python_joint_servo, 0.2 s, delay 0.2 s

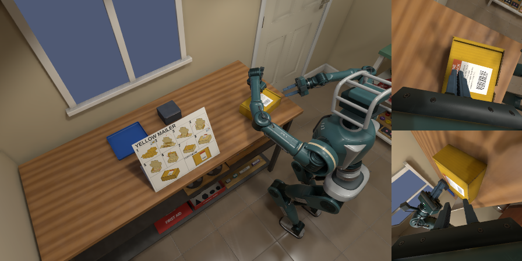R joints 94 73 -87 134 -100 27 134, 435 -112 987, 55 74 -38, -56 0 -83, 30. L joints 101 10 -84 55 -72 86 -40, 571 -15 967, 2 -37 -93, -100 -3 0, 3. Torso joints 259. Base. Camera -57 1032 2095, 47 -39 -79, -68 -73 -5
right.servo_j([1.642, 1.275, -1.520, 2.342, -1.752, 0.479, 2.339])
right.gripper.move(0.030)
left.servo_j([1.759, 0.168, -1.463, 0.966, -1.250, 1.499, -0.706])
left.gripper.move(0.003)
torso.move(0.259)
base.move(0.000, 0.000, 0.000)

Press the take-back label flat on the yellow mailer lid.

left.servo_j([1.819, 0.253, -1.430, 1.011, -1.218, 1.581, -0.711])
left.gripper.move(0.038)
